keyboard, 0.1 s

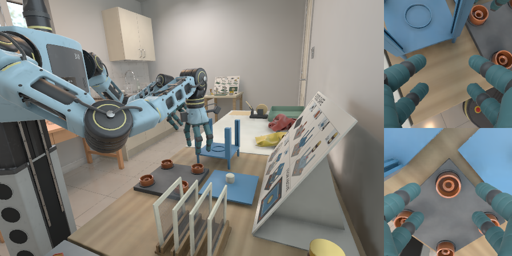R 7 238 643, 2 100 2, 39 1 -92, 57, tips 19 -37 131, 19 37 131, -19 36 131, -19 -37 131. L -46 203 822, 35 79 -50, -75 -7 -65, 44, tips 19 30 131, 19 -31 131, -19 -31 131, -19 31 131. Base. Camera 349, -2 26 96, 100 6 0

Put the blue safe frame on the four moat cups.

R> d10 r11 w4 i1 q3 l1 L> d11 r5 w1 i1 q2 j1 x7 index 0 2 0 middle 0 2 0 ring 0 -2 0
